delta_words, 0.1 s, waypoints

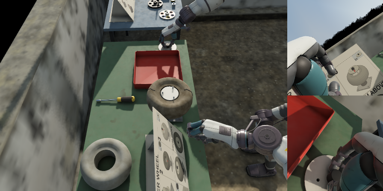R 127 1017 1224, 0 100 -1, -100 0 2, 19, tips 21 38 153, 34 78 155, 9 77 154. L 162 784 385, -54 83 14, 80 56 -21, 6, tips 24 -40 133, 26 -77 136, 9 -54 93. Base. Camera 1043, -4 80 60, 100 4 0

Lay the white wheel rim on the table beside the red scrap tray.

R right 0 tipaway 0 close 14t500502500i500499500m500499500 L right 2 down 4 away 12 tipaway 2 ccw 3 tipright 1 open 8t500507500i499494499m500500500 B501500500
